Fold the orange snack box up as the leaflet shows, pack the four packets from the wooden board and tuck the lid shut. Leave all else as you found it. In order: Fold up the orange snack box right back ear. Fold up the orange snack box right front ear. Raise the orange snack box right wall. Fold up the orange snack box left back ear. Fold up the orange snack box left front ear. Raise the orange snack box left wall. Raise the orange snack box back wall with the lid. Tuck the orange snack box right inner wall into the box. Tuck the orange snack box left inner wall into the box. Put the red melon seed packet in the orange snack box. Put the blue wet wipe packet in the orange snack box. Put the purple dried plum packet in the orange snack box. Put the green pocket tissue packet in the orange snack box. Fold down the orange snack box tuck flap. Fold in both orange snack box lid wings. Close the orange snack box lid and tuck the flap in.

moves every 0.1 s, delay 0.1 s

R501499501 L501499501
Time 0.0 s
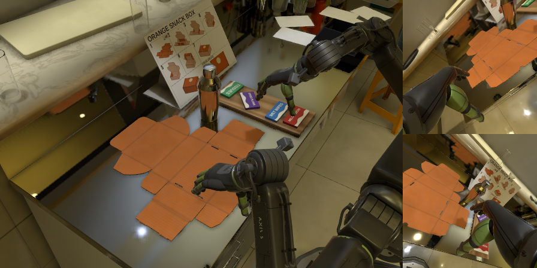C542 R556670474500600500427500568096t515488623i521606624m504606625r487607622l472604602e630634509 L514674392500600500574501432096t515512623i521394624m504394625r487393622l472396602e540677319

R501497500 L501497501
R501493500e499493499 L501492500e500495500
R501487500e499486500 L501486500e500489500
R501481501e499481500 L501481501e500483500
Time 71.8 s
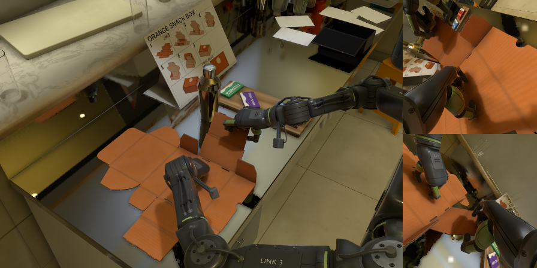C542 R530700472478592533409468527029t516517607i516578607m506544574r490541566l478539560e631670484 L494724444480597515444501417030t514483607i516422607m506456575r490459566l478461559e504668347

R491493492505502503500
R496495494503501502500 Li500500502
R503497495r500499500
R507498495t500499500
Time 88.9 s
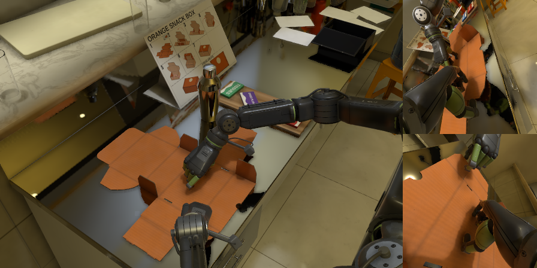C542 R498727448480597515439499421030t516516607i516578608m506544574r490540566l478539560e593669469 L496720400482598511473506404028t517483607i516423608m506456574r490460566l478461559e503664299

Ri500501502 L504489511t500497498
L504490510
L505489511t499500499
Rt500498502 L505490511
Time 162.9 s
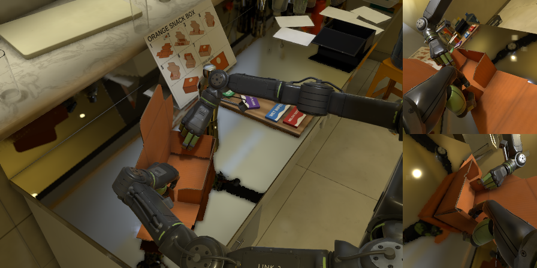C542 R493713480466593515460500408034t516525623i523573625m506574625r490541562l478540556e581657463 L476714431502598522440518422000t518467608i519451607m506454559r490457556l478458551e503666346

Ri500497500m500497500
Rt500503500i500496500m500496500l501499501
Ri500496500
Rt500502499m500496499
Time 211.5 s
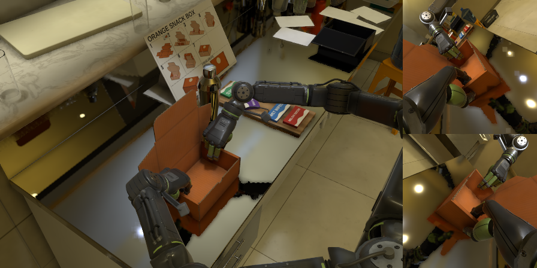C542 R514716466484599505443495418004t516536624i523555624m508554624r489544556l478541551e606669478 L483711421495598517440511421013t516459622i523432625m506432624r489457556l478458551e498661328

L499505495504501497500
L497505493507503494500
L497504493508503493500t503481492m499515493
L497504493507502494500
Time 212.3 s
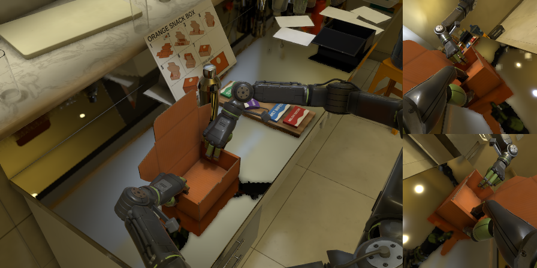C542 R514716466485599504443495418004t516536624i523555624m504554623r489544556l478541551e606669478 L482712421509594533439531427009t516455621i523432626m505432624r489457556l478458551e500668326

Lt503488495m500516492
hold
hold
hold
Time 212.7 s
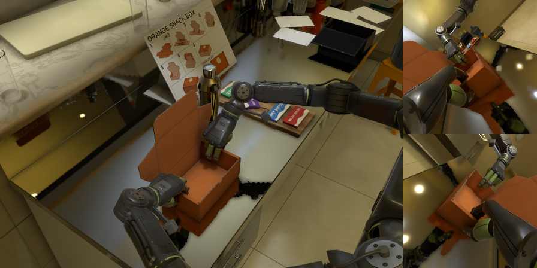C542 R514716466485599504443495418004t516536624i523555624m504554623r489544556l478541551e606669478 L482712421509594534439532427008t516455620i523432625m506432624r489457556l478458551e500668326

hold
Rt506534482i498489495
L499501497497499501500t501494498i499515495m500511495
L498502499491499505500t501498500i499513496m500509496e497489504
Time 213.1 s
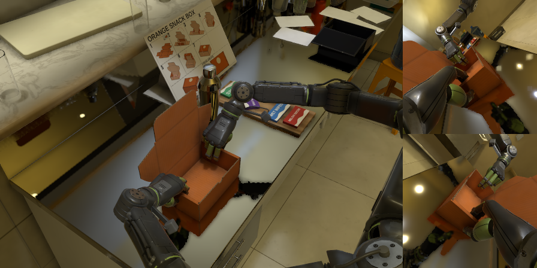C542 R514716466485599504443495418004t516536624i523555624m504554623r489544556l478541551e606669478 L482712421509594534439532427008t516455620i523433625m506433623r489457556l478458551e500668326

L498502501487498509500t500500501i499511497m500508497
L498504502486498511500t500501501i499510498
L498505501487498510500m500505498
L498505499489498508500t500500499i499507498m500503499
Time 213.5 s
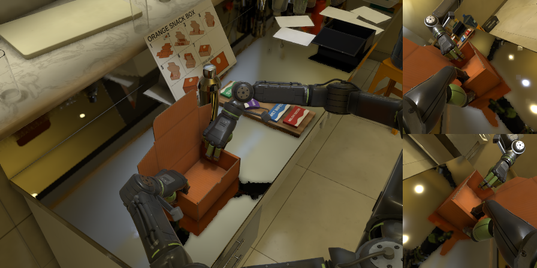C542 R514716466485599505443495418004t516536624i523555624m504554623r489544556l478541551e606669478 L482711422497598519438513422010t516458622i523434625m506434623r489457556l478458551e498662329

L498505498492498505500t501491496i499511496m499506498l500501501
L498505498495499503500t502480490i498517494m499511496
L498505497497499502500t502479490i498517494
Lt502479490i498518494m500511496
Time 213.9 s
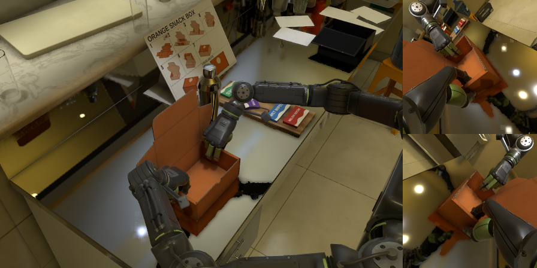C542 R514716466485599504443495418004t516536624i523555624m504554623r489544556l478541551e606669478 L481711422489599508439500421009t516459622i524435624m506435622r489457556l478459551e498659333

Ll500500499
hold
L499505496498500501500i497517494
hold
Ri498488495m501487492 L498504496500500499500
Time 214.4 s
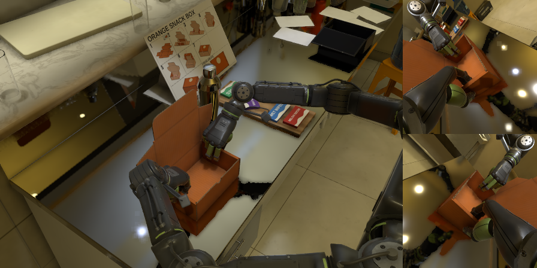C542 R514716466485599504443495418004t516536624i523555624m504554623r489544556l478541551e606669478 L481711422488599508440499420008t516459622i524435624m506435621r489457556l477459551e498658333

L497504495504500496500e500504495
L497503494507501495500
L497503494507501495500
L497503494507501494500
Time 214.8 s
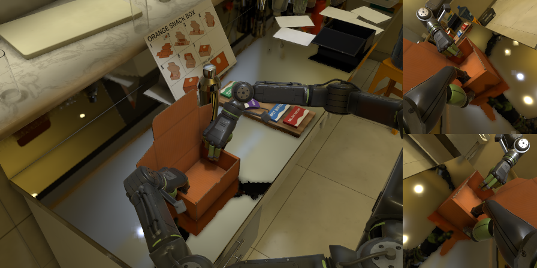C542 R513716466484599505443495418003t517536624i524555624m509554623r489544556l478541551e606669478 L481712422494599516439509421008t516457621i524435624m506435622r489457556l477459551e498660331

L497503494508501493500
L497503494508501494500
Rt506534483
Lt502482492i497519493m499513495
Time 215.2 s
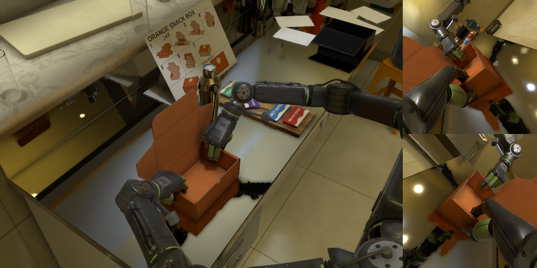C542 R513716466484599505443495418003t517536624i524555624m509554623r489544556l478541551e607669478 L481712422503596527439524425007t516456621i524434625m506434623r489457556l477459551e499664329

hold
hold
L500503497495499502500t502486494i498517495m499513495
L501503498492498505500t502490496i498515496m500511496
Rt506534482m496486491 L501504499490498507500t501493497i498513496m500509496
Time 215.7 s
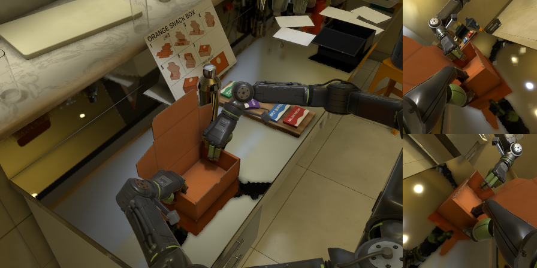C542 R514716466484599505443495418003t518536624i524555624m509554623r489544556l478541551e607669478 L481712422501597524439519423007t516456621i524434625m506434623r489457556l477459550e499664329

L501505499490499507500t501496498i498511496m500507497
L501506498490499506500t501497499i499510497m499506498
L501506498491499505500t501493497i498512496m500506498
L500506497493499504500t503482492i498517494m500510496l501500501
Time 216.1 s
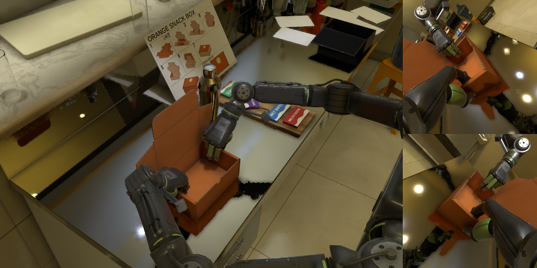C542 R514716466484599505443495418003t518536624i524555624m507554623r489544556l478541551e606669478 L481712422491599512439504421009t516459622i524435624m506435622r489457556l477459550e498660331

Lt503479490m500511496
Lt503479490i498518494
L500506496498500501500
Ll500499500
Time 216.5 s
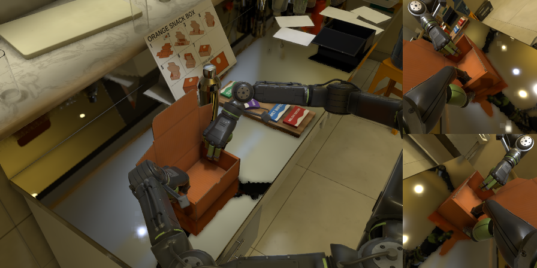C542 R514716466484599505443495418003t518536624i524555624m507554623r489544556l478541551e606669478 L481712422489599508440500420007t516458622i524436624m506436621r489457556l478459551e498658333

Rt507534482m498486492 Lt503479490
hold
L499506496499500500500
L499505495502500497500
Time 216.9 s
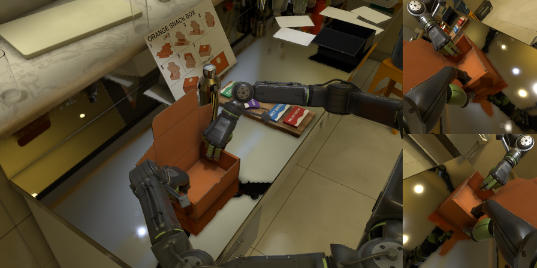C542 R514716466484599504443495418003t518536624i524555624m505554623r489544556l478541551e606669478 L481712422488599508440499420007t516458622i524437624m506436621r489457556l478458551e498658333

L498503494505501495500e501506493
L498503494507501494500e501507493
L498503494507501494500
L498503494509501493500
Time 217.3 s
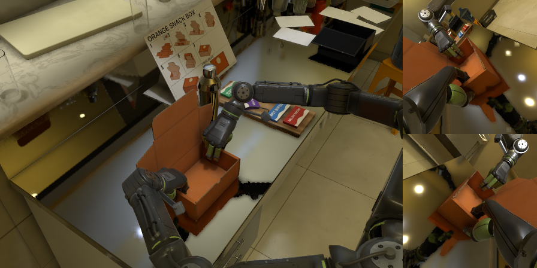C542 R514716466485599504443495418003t518536624i524555624m505554623r489544556l478541551e606669478 L481712422496598517439511422005t516456621i524437624m506436622r489457556l478458551e498660330

L497503494510501492500
L498503494506501494500
hold
L499502496500500499500t502483492i497518493m499512495
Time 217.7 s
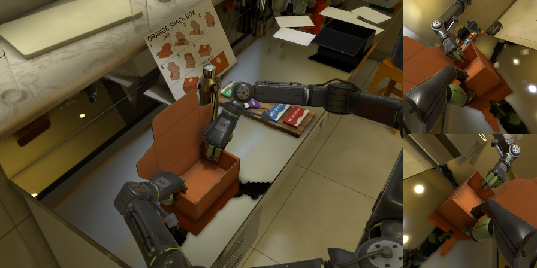C542 R514716466485599504443495418003t518536624i524555624m505554623r489544556l478541551e606669478 L481712422505596529439525425004t516455621i524437625m506435623r489457557l478458551e499665329

hold
Lt503483492i497519492m499514494
hold
hold
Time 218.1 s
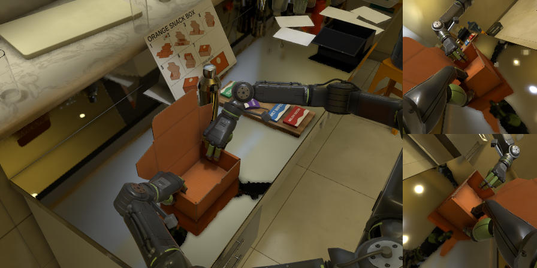C542 R514716466485599504443495418003t518536624i524555624m505554623r489544556l478541551e606669478 L481712422505596529439526425004t516455621i525437625m506436623r489457556l478458551e499665329

L500502497493500504500t502485494i496517494m499512496
L501502498488499509500t502490497i496515495m500509497
L502503498486499510500t501494498i497513495m500508497
L502504499486500510500t501496499i498512496
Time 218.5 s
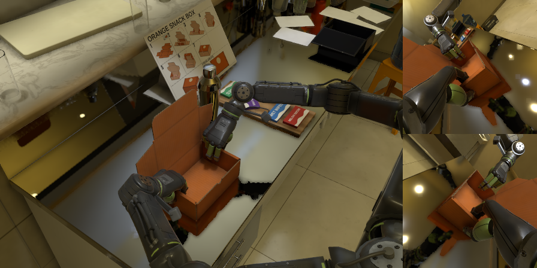C542 R514716466485599504443495418003t518536624i524555624m505554623r489544556l478541551e606669478 L481712421497598519438513423004t515455622i523436625m506435623r489457556l478458551e499662330

L502505499486500510500t501497499m500506498
L501507498486500510500i499510497m500504499e498485512
L500512497491500506500t501496498
L499517496496499502500i499508498m500502500
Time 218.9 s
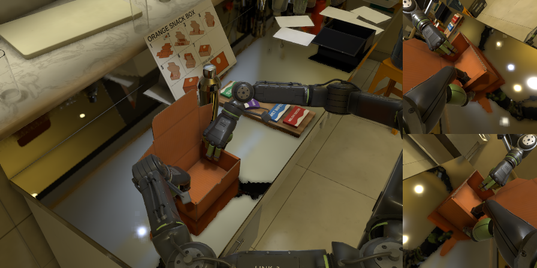C542 R514716466484599504443495418003t518537624i524555624m505554623r489544556l478541551e606669478 L481712422483598501438490423006t515458623i523438624m506437622r489457556l478458551e497656335

L499520495t501493497i500505499m500500501
L499524494
L498524493
hold
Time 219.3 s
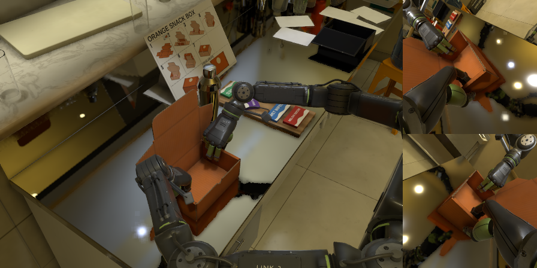C542 R514716466485599504443495418003t518537624i524556624m505555623r489544556l478541551e606669478 L481713423480598502438490422007t516460623i524439624m506437623r489457554l477458551e497656336

hold
hold
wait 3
R502509502495504500500t506528487i498490496m500490494 L498522493501500493500t500492497
R502511501493506502500t505523490i498492497m500492495 L498522494506501490500
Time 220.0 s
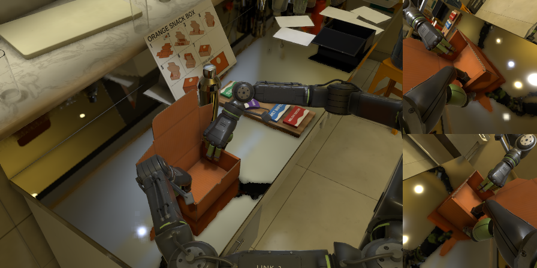C542 R514716465484599504442494419004t518536624i524555624m505554623r489544556l478541551e606669478 L481713423480598503438490422007t516460623i524439624m506437623r489457554l477458551e497656336

R502515501494504501500t505521492i498495499m500493497 L498523494504500492500
R502519501496502499500t500519494m500497499 L498524494t500491497
R502524501t500518494i499497499 L498525495497499496500
R502528502t500517494m500498499e503507497 L498526495
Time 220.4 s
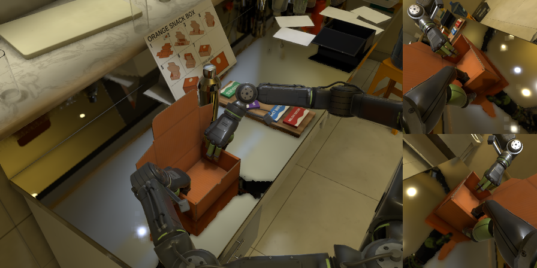C542 R514716465480598500439488421005t517534625i522554624m505554623r489544557l478541551e608671478 L481713423486598512436500423008t516462623i523441624m506437623r489456555l477458551e498659334

Rt500516495i500498499
R503528502i500499499m500499500
Rt500515495
hold
Ri500499500
Li500501500
hold
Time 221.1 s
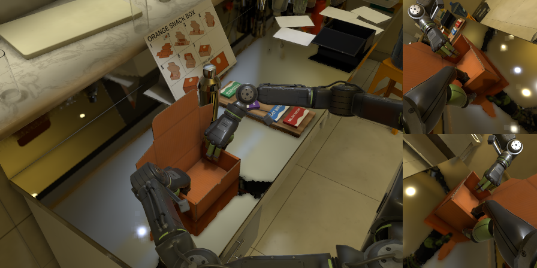C542 R513716465479598501439488421006t517532625i523554624m506554623r489544556l478541551e608670478 L481713423486598512436500423009t516462623i524441624m506437623r489456555l477458551e498660334

Rt499515496
R503525502m501500500 L498523494
R502509501 L499512495
R501494500 L499501496
R500491499t500514496 L500499497
Rt500510497i500498499 Lt501493498
